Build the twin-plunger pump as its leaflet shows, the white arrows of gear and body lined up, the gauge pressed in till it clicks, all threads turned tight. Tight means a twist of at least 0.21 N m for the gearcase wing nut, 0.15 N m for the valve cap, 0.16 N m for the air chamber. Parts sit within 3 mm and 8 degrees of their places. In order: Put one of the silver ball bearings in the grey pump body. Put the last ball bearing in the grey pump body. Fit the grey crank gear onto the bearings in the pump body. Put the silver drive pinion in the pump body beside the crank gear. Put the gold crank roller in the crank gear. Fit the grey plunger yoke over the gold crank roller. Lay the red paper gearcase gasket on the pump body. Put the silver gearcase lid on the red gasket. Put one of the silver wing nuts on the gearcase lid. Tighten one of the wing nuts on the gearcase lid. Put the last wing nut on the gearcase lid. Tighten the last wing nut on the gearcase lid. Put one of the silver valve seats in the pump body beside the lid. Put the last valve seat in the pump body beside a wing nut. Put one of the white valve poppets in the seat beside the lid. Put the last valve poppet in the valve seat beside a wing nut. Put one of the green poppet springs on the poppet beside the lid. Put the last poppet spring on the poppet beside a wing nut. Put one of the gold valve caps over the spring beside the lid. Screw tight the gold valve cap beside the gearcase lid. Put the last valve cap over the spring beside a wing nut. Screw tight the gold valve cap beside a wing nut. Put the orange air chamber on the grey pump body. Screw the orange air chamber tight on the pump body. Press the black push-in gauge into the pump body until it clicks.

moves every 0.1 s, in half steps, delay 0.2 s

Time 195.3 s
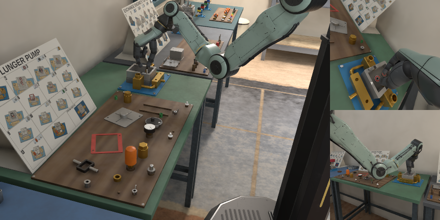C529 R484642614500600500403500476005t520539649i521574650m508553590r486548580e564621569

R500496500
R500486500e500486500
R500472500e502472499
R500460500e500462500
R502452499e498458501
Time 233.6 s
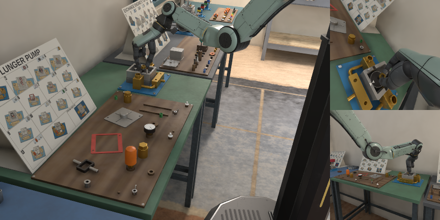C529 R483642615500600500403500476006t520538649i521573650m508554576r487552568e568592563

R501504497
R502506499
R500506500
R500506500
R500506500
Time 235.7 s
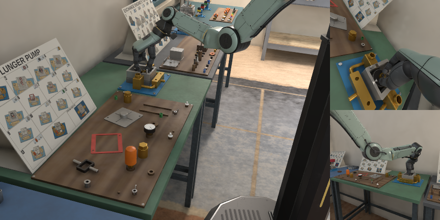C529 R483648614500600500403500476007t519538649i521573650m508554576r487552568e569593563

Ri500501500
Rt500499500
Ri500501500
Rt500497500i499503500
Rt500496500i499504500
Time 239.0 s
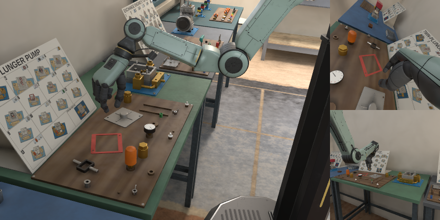C529 R461640500501600501436501423015t519533649i521580650m508552590r487548580e559598522

R477510387498484501500
R477510389498486501500
R480512396498490501500
R481516405499492503500
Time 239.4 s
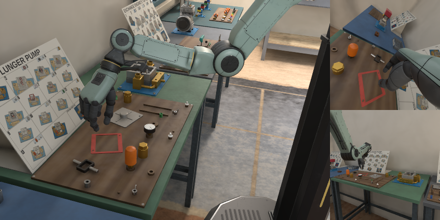C529 R457642478501600501445501416015t519533649i521580650m508552590r487548580e553595515

R483518421
R488520438
R491524459496500501500
R495526481
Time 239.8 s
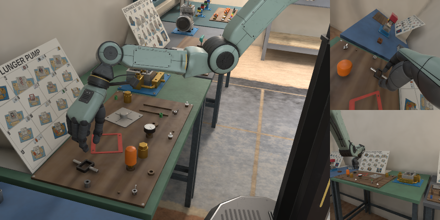C529 R452646456501600501451501413014t519533649i521580650m508552590r487548580e545588504

R495520493
hold
hold
hold
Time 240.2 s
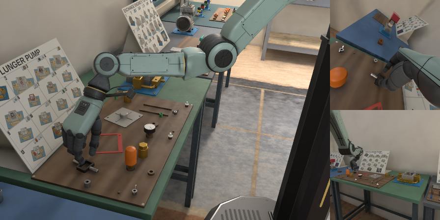C529 R451650451501600500451500413014t519533649i521580650m508552590r487548580e544587503

R501500502
R501504502t500499500i499501500
R501512502
R501518502
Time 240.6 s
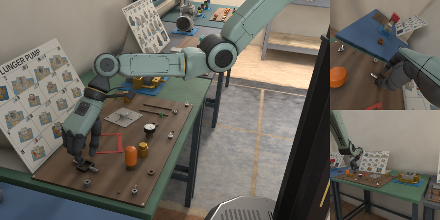C529 R451651451500600500451500413015t519533649i521580650m508552590r487548580e544587503

R500520500
R500518500
R500514500503502501500
R500508500
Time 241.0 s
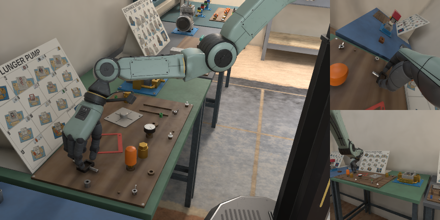C529 R451655451500600500451500413016t519532649i520581650m508552590r487548580e544587503

R500504500500500500500
hold
hold
Rt500503500i500499500
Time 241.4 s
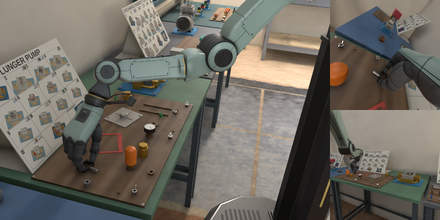C529 R451656451500600500450500413016t519532649i520580650m508552590r487548580e544586503

Rt500506500i500495500
hold
Rt501506500i501495500
Rt500502499i500498499
Rt501510497i501491497m500500498r500500498
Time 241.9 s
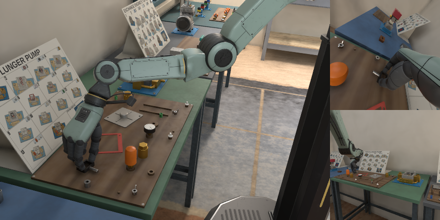C529 R451656451500600500450500413011t519535649i520578650m508553590r487548580e544586503

Rt502519494i503482494m500499496r500500496
Rt503525492i504476492
Rm500500496r500500496
R503504501m500500496r500500497
Rm500500496r500500497
Rm500500496r500501497
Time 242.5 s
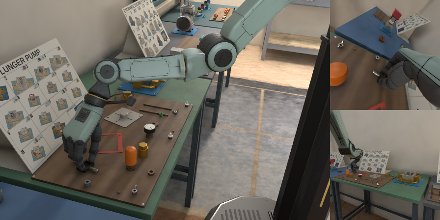C529 R451656451500600500450500413011t519535649i521578650m508552585r487548575e544586503

hold
Rm500500496r500501497
hold
R502502499m500500497r500501497
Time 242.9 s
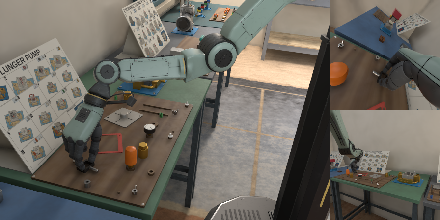C529 R451656451500600500450500413011t519535649i521578650m508552580r487549572e544586503

R502498499
R501492502m500501498r500501498
R500486500
R500480500
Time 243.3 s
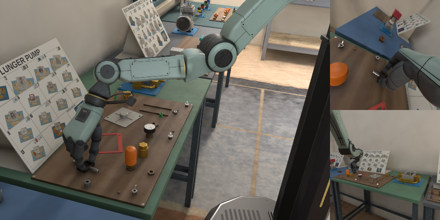C529 R451656451500600500450500413011t519535649i521578650m508552577r487550569e544587503

R500476500
R500482500
hold
R500500500
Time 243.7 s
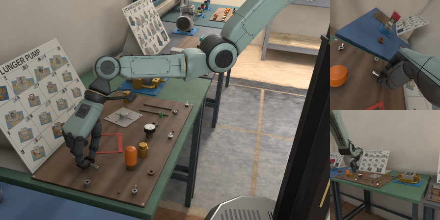C529 R451651451500600500450500413012t519535649i521578650m508553576r487551568e545587503

hold
R500498500
R501490502
R502482506
R504480516
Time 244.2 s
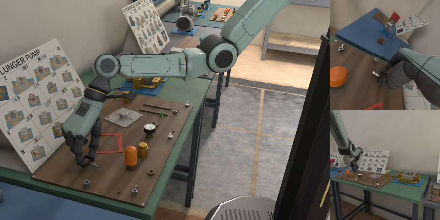C529 R451651451500600500450500413012t519535649i521578650m508553576r487551568e545587503

R505480526
R508480538
R509484548
R510486556500502500500
